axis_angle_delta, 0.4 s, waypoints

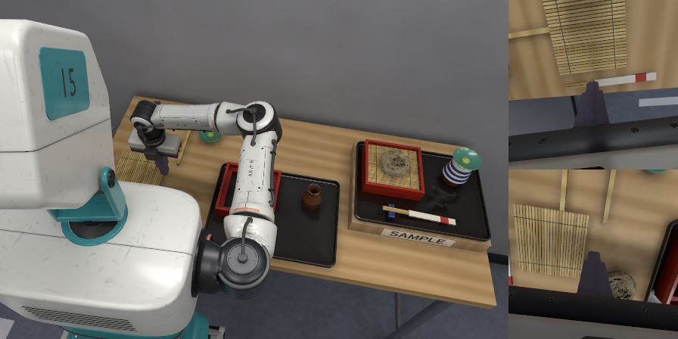R 448 42 885, 8 -1 -100, -5 -100 0, 0. L 456 231 889, 9 0 -100, -100 3 -9, 0. Base. Camera -204 -264 1866, 58 3 -82, 11 -99 4

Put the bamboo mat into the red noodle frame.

right position: 0.0 -0.1 0.0; rotation: 0.64 -0.73 0.24 0.3; gripper: 0.0
left position: 0.0 -0.2 -0.4; rotation: 0.00 0.17 -0.99 1.1
base: 0.0 0.0 0.0
